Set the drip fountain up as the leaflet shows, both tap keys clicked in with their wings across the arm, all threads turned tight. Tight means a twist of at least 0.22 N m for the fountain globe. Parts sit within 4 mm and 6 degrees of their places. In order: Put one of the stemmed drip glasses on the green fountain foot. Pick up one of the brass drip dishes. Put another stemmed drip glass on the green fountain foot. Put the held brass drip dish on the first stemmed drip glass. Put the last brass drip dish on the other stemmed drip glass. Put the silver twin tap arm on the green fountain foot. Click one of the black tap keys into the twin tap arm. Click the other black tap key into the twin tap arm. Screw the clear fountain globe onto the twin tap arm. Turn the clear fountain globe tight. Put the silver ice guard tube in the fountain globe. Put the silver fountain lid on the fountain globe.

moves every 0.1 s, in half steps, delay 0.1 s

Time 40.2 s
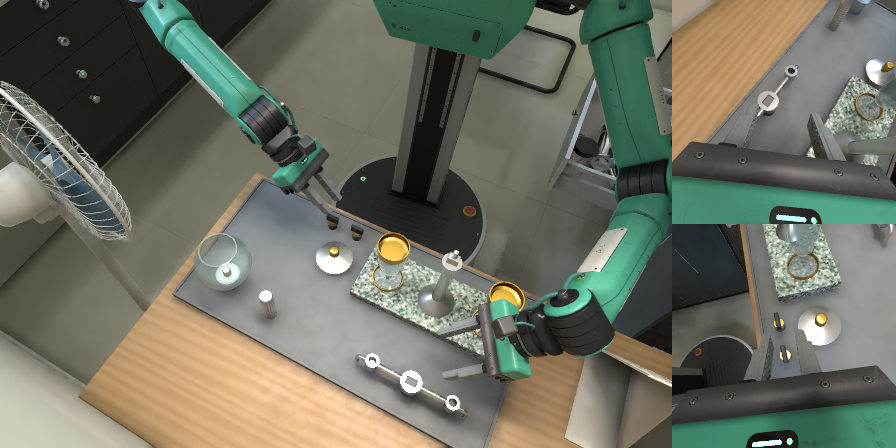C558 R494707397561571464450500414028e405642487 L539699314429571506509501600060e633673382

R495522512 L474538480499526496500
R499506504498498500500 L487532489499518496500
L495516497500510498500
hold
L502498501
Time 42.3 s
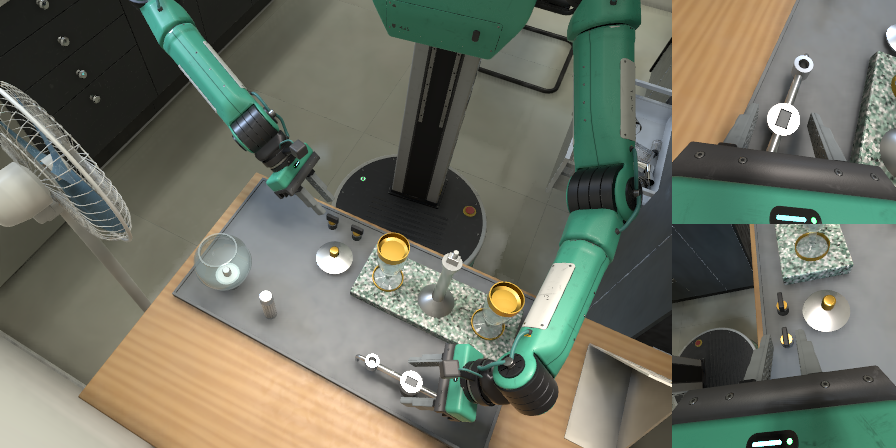C558 R493712399562571466453499412028e405644488 L529718310433572520528500596060e615672379

hold
hold
L502498501500500500467
hold
hold
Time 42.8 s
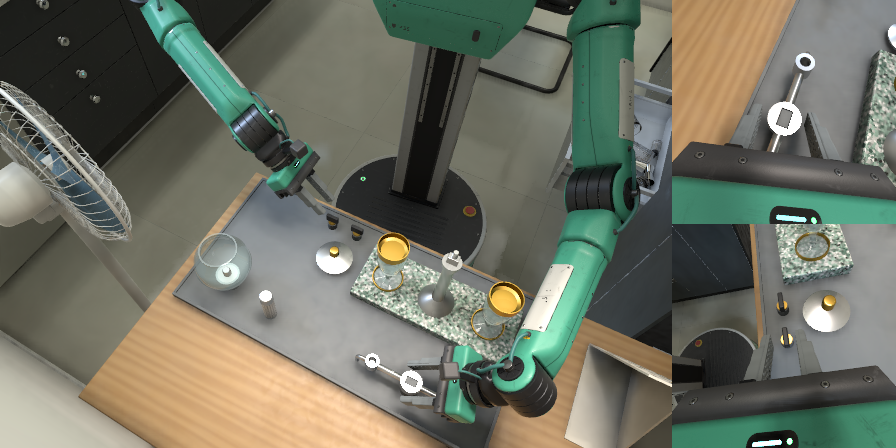C558 R493712399562571466453499412028e405644488 L529718310433572520528500596037e615672379

hold
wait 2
L503476503
L503452505
L505428511
L507412521e526490496
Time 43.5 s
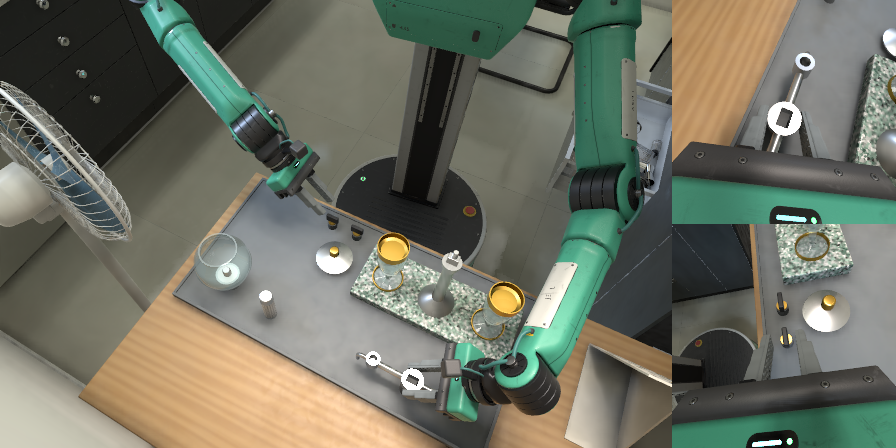C558 R493712399562571466453499412028e405644488 L530712311433572520528500596037e619670378

L514404532e535494500
L519406543
L523408552
L524412556
L525416562
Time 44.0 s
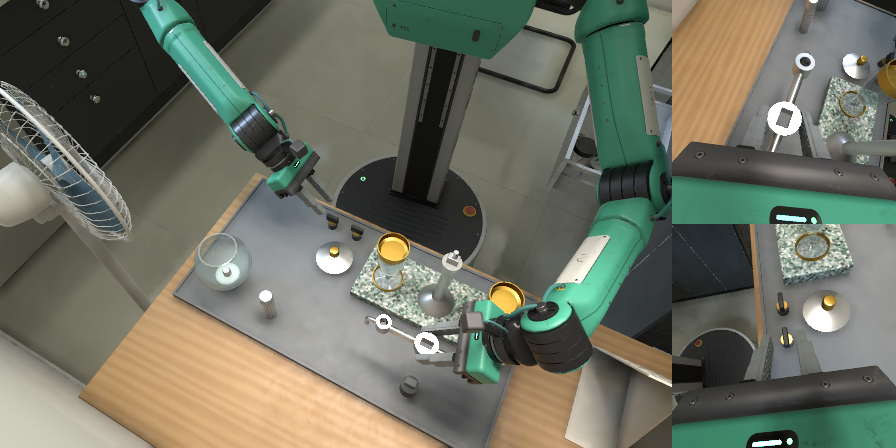C558 R493712399562571466453499412028e405643488 L534687321433572519528500596037e632669379

L526418566
L528424571502500501500
L531432575
L534448580e544506518
L534470580
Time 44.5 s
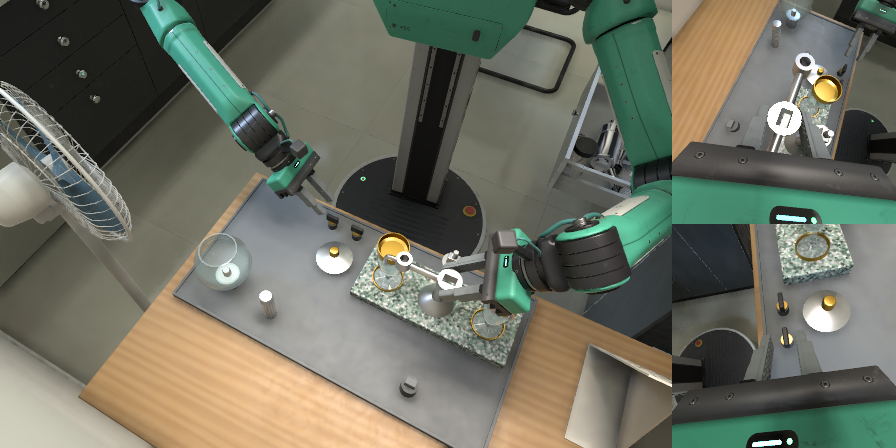C558 R493712399562571466453499412028e405643488 L542667340433572519527500596037e647668383

L525506558
L512530530
L503524512
L501508504
hold
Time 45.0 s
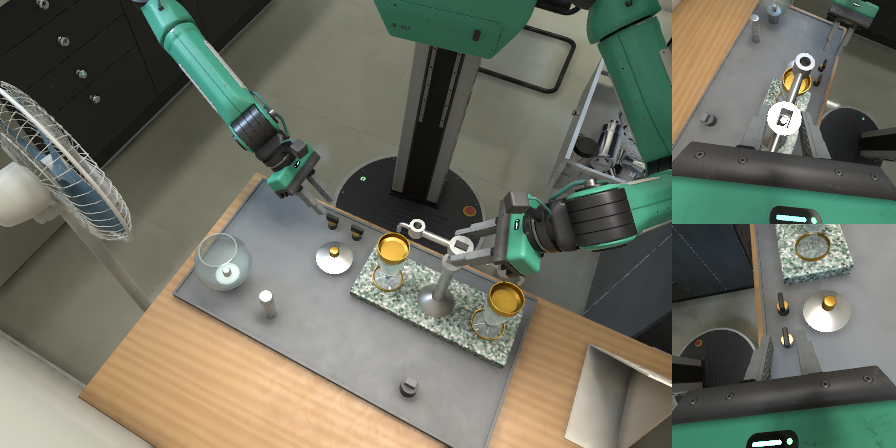C558 R493712399562571466453499412028e405644488 L546670351433572520528499596037e653671387

hold
hold
L501502504
L499506504499500502500
L499508506
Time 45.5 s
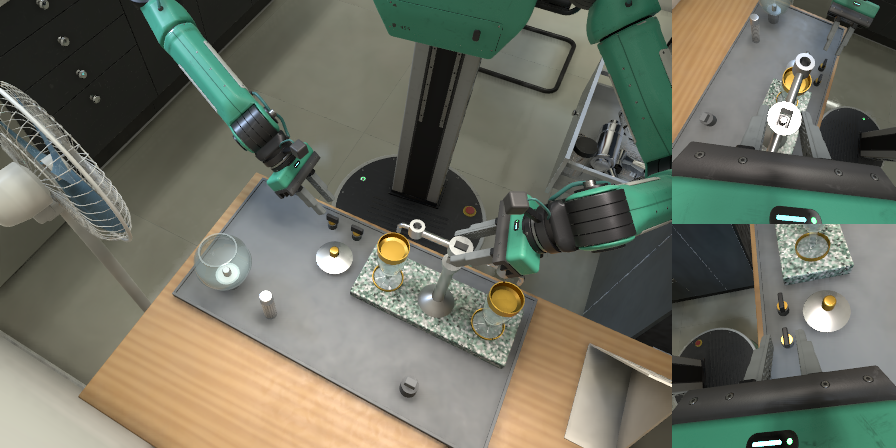C558 R493712399562571466453499412028e405643488 L546671351433571520528499596037e653672387

L499506506500498502500
L499506504
L500508502
L500510502
L500508502
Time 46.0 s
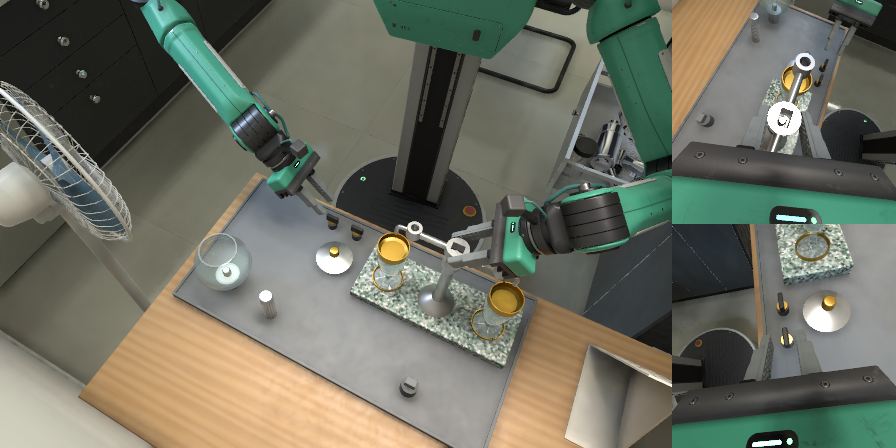C558 R493712399562571466453499412028e405643488 L546673352432571519527500596037e654673389

L502508501
L502508501
L500508502
L500508502
L501508504
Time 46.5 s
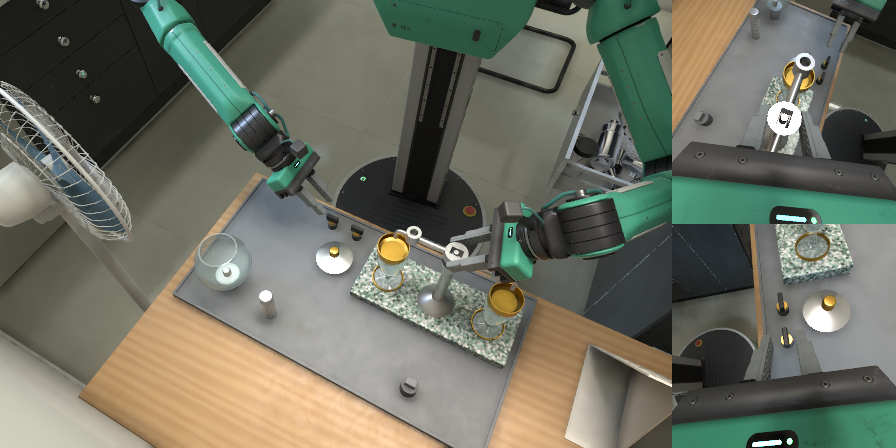C558 R493712399562571466453499412028e405643488 L546677352432571519527500596037e654674390

L501508504
L500510502
L502510501
L502508501
L500504502
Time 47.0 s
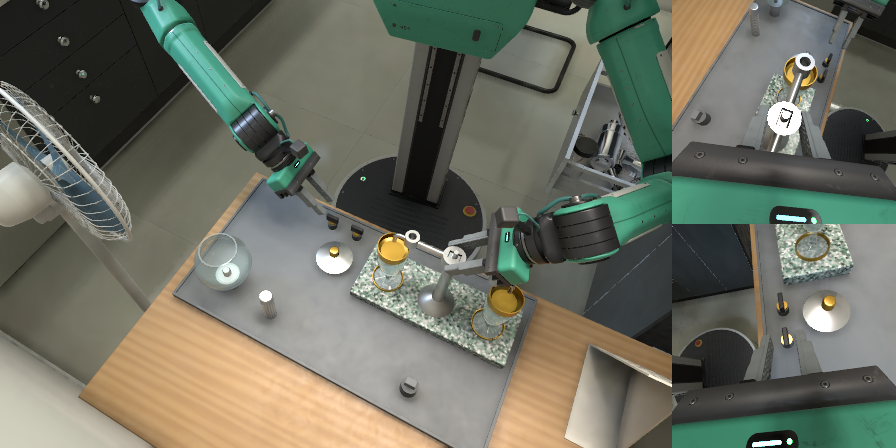C558 R493712399562571466453499412028e405643488 L546680352432570519527500596037e654675391

hold
L500498502
hold
hold
hold
